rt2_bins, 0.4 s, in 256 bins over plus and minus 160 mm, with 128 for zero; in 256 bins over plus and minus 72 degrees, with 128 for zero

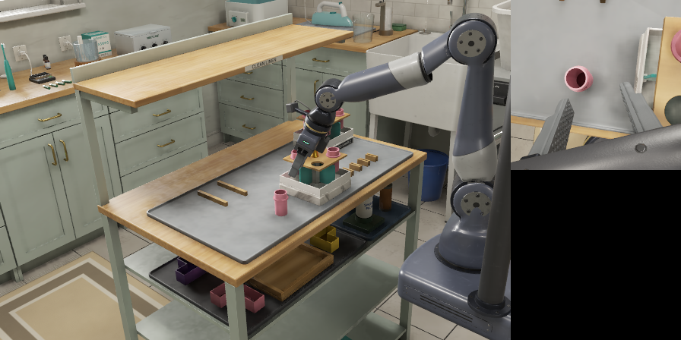R 471 156 140, 38 16 -91, 40 -91 1, 54. Base. Camera -414 1158 761, 65 -63 -42, -71 -70 -5

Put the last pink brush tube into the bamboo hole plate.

0 129 148 119 128 128 132 131 128 128 128
